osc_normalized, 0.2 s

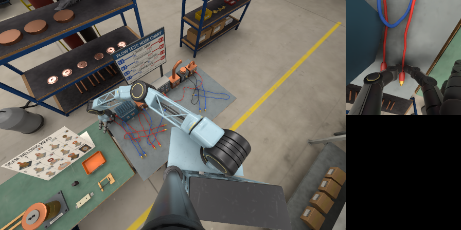R 318 822 25, 0 0 -100, -91 43 0, 1, tips 0 -15 177, 30 124 157, 0 10 179, -30 120 161. Base. Head 5 68. Camera -3 209 1060, 38 4 -92, 10 -100 0

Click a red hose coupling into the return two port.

[0.000, 0.000, 0.000, 0.000, 0.000, 0.000, 1.00, 0.000, 0.099, -0.042, 0.000, -0.034, 0.034, 0.000, -0.147, -0.074, 0.000, -0.034, 0.032, 0.000, 0.000, 0.000, 0.000, 0.000]
